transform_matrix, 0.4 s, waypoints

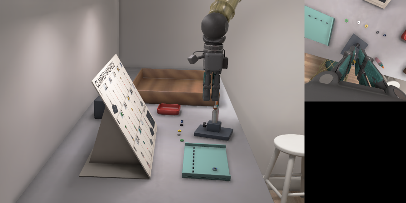R 606 -320 144, 0 -1 -100, -24 -97 1, 12. Camera 1080 919 497, -21 -94 -28, -98 21 2
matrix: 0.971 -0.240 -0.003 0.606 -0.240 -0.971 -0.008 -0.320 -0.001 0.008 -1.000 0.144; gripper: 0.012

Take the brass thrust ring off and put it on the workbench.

matrix: 0.971 -0.240 -0.004 0.608 -0.240 -0.971 -0.008 -0.338 -0.002 0.009 -1.000 0.178; gripper: 0.008
